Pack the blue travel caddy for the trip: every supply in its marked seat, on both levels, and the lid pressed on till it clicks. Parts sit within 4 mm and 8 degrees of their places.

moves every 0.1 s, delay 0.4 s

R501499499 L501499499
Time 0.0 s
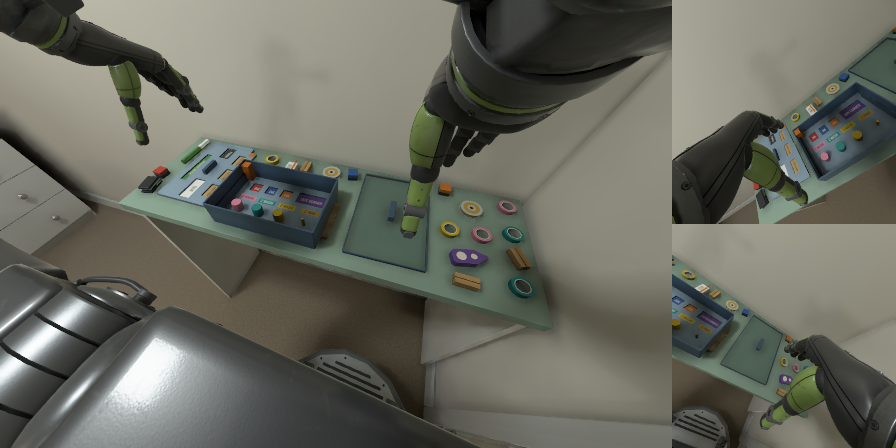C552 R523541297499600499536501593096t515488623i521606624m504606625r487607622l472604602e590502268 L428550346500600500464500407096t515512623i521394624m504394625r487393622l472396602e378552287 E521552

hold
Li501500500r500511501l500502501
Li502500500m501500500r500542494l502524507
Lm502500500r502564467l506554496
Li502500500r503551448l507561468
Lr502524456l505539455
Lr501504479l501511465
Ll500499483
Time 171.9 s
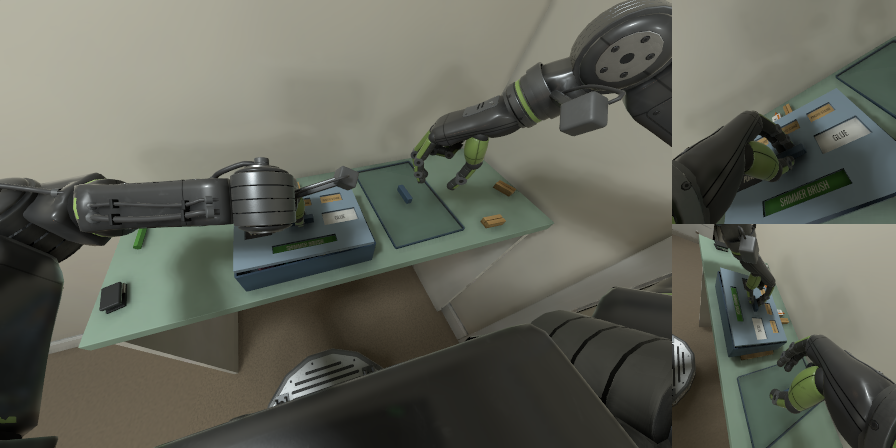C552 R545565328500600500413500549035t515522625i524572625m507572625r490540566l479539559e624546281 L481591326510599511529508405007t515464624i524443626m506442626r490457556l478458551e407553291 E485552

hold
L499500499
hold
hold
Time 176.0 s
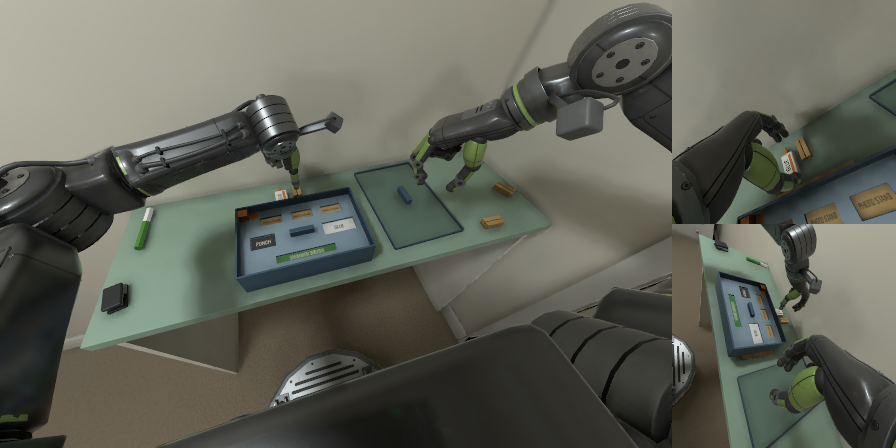C552 R545566328500600500413500549035t515522625i524572625m507572625r490540566l479539559e625546281 L473592363500600506529506404058t515489624i523417625m506417626r490459565l479461559e413551294 E485552

L499507499
L499503499
hold
hold
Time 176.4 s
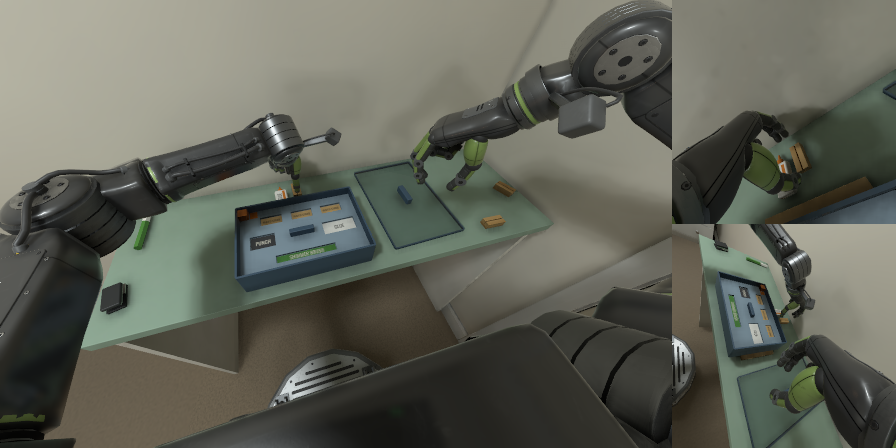C552 R545566328500600500413500549035t515522625i524572625m507572625r490540566l479539559e625546281 L472603370498600506529507404058t515489624i523417625m506417626r490460566l479461560e417555296 E485552

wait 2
L498506502500501500500
L497514505
L497519503
L499517500t500495500i500505500m500505500
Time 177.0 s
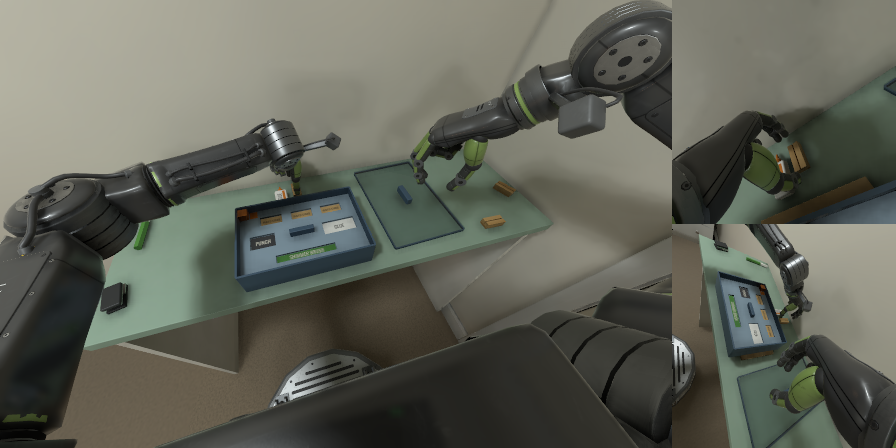C552 R545566328500600500413500549035t515522625i524572625m507572625r490540566l479539559e625546281 L472604370498600507529507404058t515489624i523417625m506417626r490460566l479461560e417557295 E485552

L499511499
L499505499t500495500i500505500m500506499
Lt500496500i500505500m500506499
L499500499t500496500i500505500
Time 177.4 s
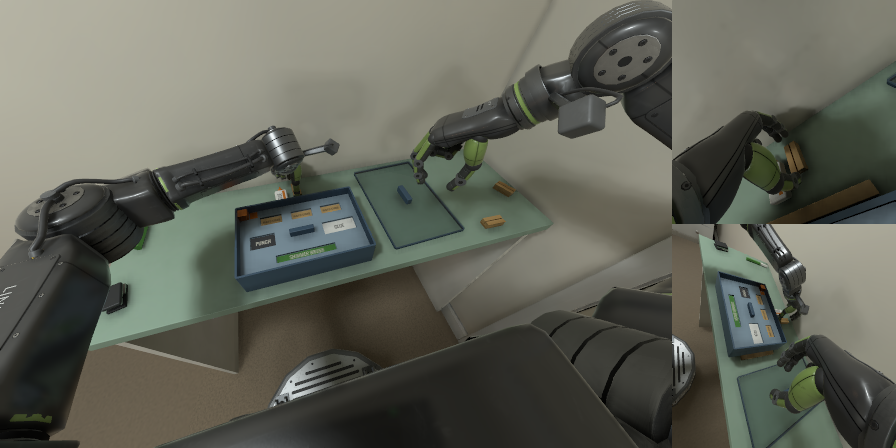C552 R545566328500600500413500549035t515522625i524572625m507572625r490540566l479539559e625546281 L471610371498600506528507404058t515489624i523417625m506417626r490460566l479461560e417560295 E485552

Lt499500500i500499500m500500501
Lt500493499i500502500m500502499l500500499
Lt500485498i500505499m500506498r500500497l501500497
Lt501480497i499509499m500509498
